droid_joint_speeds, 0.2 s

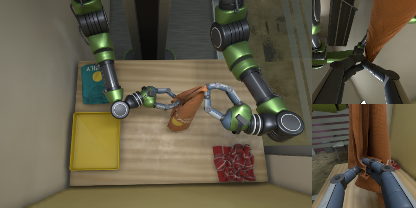R joints -15 13 63 79 -106 -12, 469 119 294, 14 98 -14, 99 -14 0, 0, tips 0 -7 146, 12 4 148, -12 5 148. L joints 18 28 76 91 -115 -149, 498 184 549, -70 -70 14, 65 -70 -29, 0, tips 0 3 141, 12 -7 145, -12 -5 144. Torso joints 841. Base. Camera 662 23 1093, -22 2 -97, 2 100 1

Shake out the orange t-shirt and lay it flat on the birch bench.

[0.02, -0.01, 0.02, 0.00, -0.02, 0.01, 1.00, 0.000, 0.000, 0.000, 0.000, 0.000, 0.000, 0.000, 0.000, 0.000, 0.02, -0.01, 0.02, 0.00, 0.03, 0.02, 1.00, 0.000, 0.000, 0.000, 0.000, 0.000, 0.000, 0.000, 0.000, 0.000, 0.000, 0.000, 0.000, 0.00]
